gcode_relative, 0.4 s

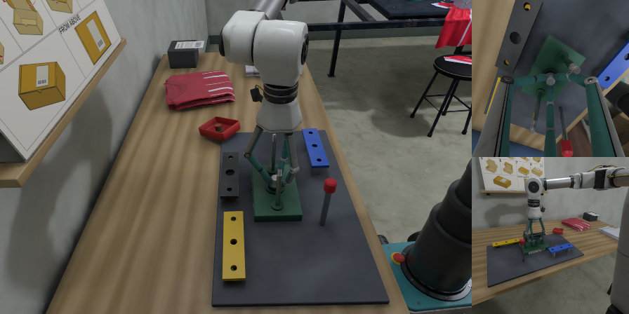R 517 -16 62, 0 0 -100, -100 9 0, 15, tips 0 -14 198, 13 7 198, -12 7 198. Camera 625 473 542, -4 -77 -64, -100 8 -4

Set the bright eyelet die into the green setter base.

G91 G1 X-0.3 Y-0.3 Z-6.6 A0.0 B0.0 C0.0 S1.0
M100 (thumb) 0.0 -1.3 0.8
M100 (middle) 0.1 1.0 0.0
